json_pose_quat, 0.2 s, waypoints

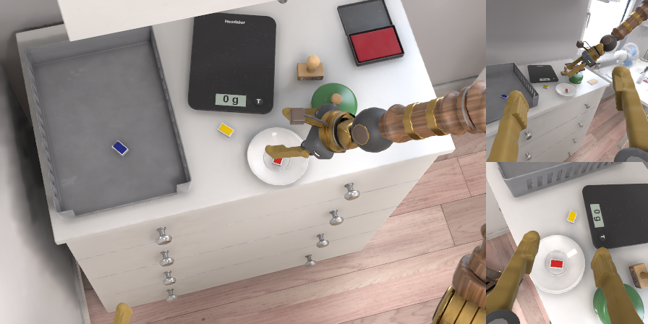R 454 -394 141, 65 11 -75, 17 -98 0, 64. L 422 27 322, 17 -98 -7, -89 -19 41, 100. Camera 278 142 1479, 14 -31 -94, -83 -55 6
{"right": {"position": [0.454, -0.394, 0.141], "rotation": [0.031, -0.932, -0.081, -0.353], "gripper": 0.064}, "left": {"position": [0.422, 0.027, 0.322], "rotation": [0.539, 0.648, -0.341, 0.416], "gripper": 0.100}}

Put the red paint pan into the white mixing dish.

{"done": true}
